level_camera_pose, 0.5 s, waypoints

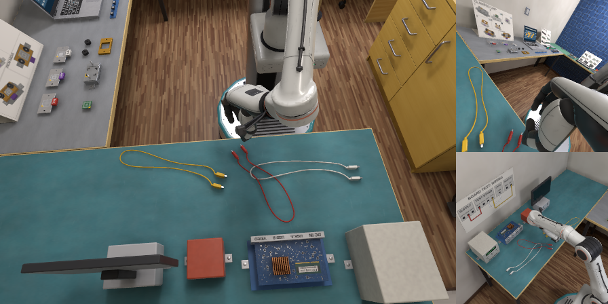R -6 683 413, -16 98 -6, -49 -3 87, 10, tips 24 44 154, 25 89 157, 9 62 105, -14 57 94, -30 55 85. Base. Camera 841, -4 90 44, 100 4 0
R499671353484598494451497587010t500500500i500500500m500500500r500500500l500500500 B500500500

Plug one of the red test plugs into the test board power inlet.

R506684350472596504508498600010m500501500
